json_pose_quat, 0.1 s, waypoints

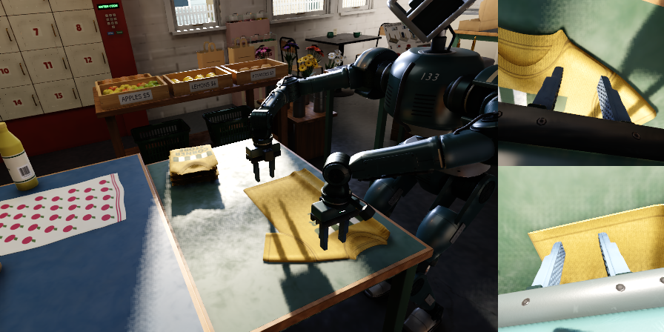R 528 -200 47, 0 1 -100, -100 0 0, 46. L 533 183 46, 0 0 -100, 100 0 0, 47. Base. Camera 966 688 618, -35 -81 -47, -90 43 -7
{"right": {"position": [0.528, -0.200, 0.047], "rotation": [0.001, -0.705, 0.709, 0.003], "gripper": 0.046}, "left": {"position": [0.533, 0.183, 0.046], "rotation": [0.001, 0.708, 0.706, 0.002], "gripper": 0.047}, "base": [0.000, 0.000, 0.000]}

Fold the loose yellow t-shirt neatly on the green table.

{"right": {"position": [0.528, -0.200, 0.021], "rotation": [0.004, -0.705, 0.709, -0.002]}, "left": {"position": [0.533, 0.183, 0.022], "rotation": [0.002, 0.708, 0.706, 0.002], "gripper": 0.046}}
